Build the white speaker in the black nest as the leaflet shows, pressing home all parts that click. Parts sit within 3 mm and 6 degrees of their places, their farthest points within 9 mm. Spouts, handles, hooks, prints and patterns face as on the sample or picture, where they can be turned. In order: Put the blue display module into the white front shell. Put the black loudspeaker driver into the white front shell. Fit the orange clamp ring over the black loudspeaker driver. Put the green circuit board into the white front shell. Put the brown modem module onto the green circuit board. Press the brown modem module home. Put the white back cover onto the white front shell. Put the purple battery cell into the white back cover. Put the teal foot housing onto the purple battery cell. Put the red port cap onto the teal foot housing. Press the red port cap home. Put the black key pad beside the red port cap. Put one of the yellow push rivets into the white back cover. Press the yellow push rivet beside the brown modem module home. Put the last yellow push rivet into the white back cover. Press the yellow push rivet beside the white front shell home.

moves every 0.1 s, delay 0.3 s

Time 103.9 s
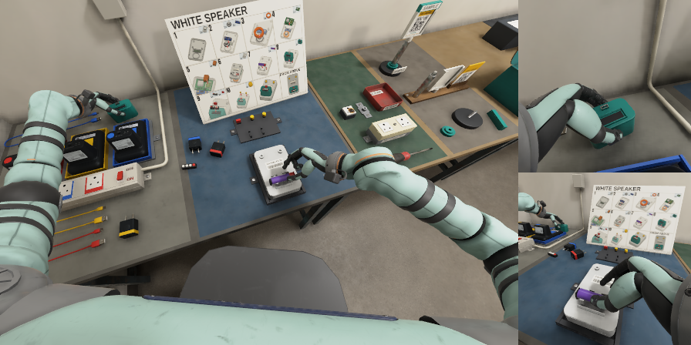C562 R522620312434574485478501598012t513522604i513557605m505536562e616599252 L378631383549582530552500415045t513489604i518431606m504432605e393592280 E504554

R549483515501526503500 Lt502474495i499515498m500508498
R549483515501526503500
R549483516502526504500 Lt502475494i499516497m500511498
R549482516502526503500
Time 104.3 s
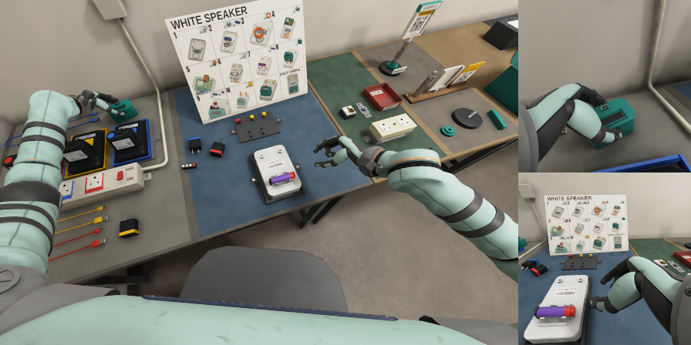C562 R542612319429570509513501599016t513519604i513560605m505536562e622596240 L378631383549582530552500415043t513489604i518433605m504432605e393592280 E504554

R549483515502526503500 Li500516497
R547484514503526503500
R544487514503525502500 L501496499
R534493511502519502500 L501489499
